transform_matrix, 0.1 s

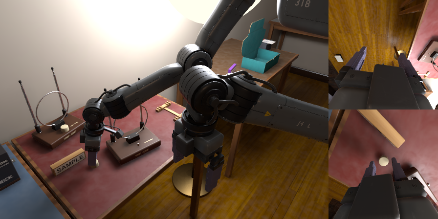R 560 -454 47, 17 -10 -98, -51 -86 0, 48. L 462 -37 280, 0 0 -100, 0 -100 0, 94. Base. Camera 745 211 698, -51 -65 -56, -79 62 0
right matrix: 0.846 -0.508 0.166 0.560 -0.498 -0.862 -0.098 -0.454 0.192 0.000 -0.981 0.047; gripper: 0.048
left matrix: 1.000 0.000 0.000 0.462 0.000 -1.000 0.000 -0.037 0.000 0.000 -1.000 0.280; gripper: 0.094
base: 0.000 0.000 0.000

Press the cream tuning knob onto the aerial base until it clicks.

right matrix: 0.846 -0.508 0.165 0.560 -0.498 -0.862 -0.098 -0.454 0.192 0.001 -0.981 0.035
